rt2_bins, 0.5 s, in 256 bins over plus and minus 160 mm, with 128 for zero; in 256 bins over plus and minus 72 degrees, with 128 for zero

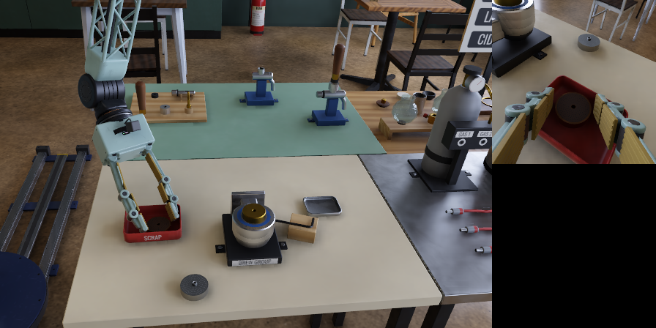R 652 -240 798, 37 -67 -64, -87 -49 0, 66. Base. Camera 726 -1061 1484, 13 82 -55, 99 -12 5

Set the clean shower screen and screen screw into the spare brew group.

0 131 120 150 129 128 129 138 128 128 128
